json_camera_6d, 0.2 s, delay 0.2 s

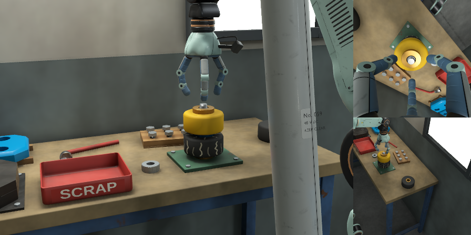R 66 -65 1009, 1 97 25, -86 14 -49, 71, tips 0 -44 147, 38 21 147, -38 22 147. Base. Camera 377, -2 -97 -25
{"arm": {"position": [0.066, -0.065, 1.009], "rotation": [0.510, 0.210, -0.834, -0.860, 0.138, -0.491], "gripper": 0.071, "thumb": [0.000, -0.044, 0.147], "index": [0.038, 0.021, 0.147], "middle": [-0.038, 0.022, 0.147]}, "base": [0.000, 0.000, 0.000]}

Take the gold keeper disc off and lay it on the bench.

{"arm": {"position": [0.068, -0.065, 1.010], "rotation": [0.509, 0.199, -0.837, -0.860, 0.140, -0.490], "gripper": 0.071, "thumb": [0.000, -0.043, 0.147], "index": [0.038, 0.022, 0.147], "middle": [-0.038, 0.022, 0.147]}, "base": [0.000, 0.000, 0.000]}
